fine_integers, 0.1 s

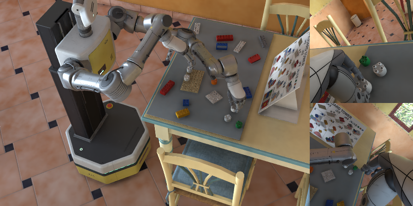R 562 -3 325, 0 0 -100, 100 0 0, 104, tips 9 -10 133, 25 112 135, 7 113 135, -11 113 131. L 827 41 48, 0 0 -100, -77 64 0, 13, tips 15 -30 134, 17 -73 135, 7 -47 77, -11 -44 69. Base. Camera 1070 -1174 1608, -31 55 -78, 91 41 -7
56247,-276,32480,-22208,-22212,37,10370,877,-990,13310,2491,11225,13492,654,11268,13534,-1140,11308,13135,82711,4132,4808,-13332,28425,-12,1336,1525,-3015,13361,1665,-7260,13462,669,-4682,7744,-1108,-4398,6861,0,0,0

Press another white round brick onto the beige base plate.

56234,-285,32488,-22207,-22213,56,10370,878,-985,13311,2491,11221,13493,655,11266,13535,-1140,11305,13136,82734,4101,7340,-13319,28440,1,14,1713,-4854,12835,1867,-5534,12971,665,-4680,7520,-1108,-4397,6569,15,-9,-5
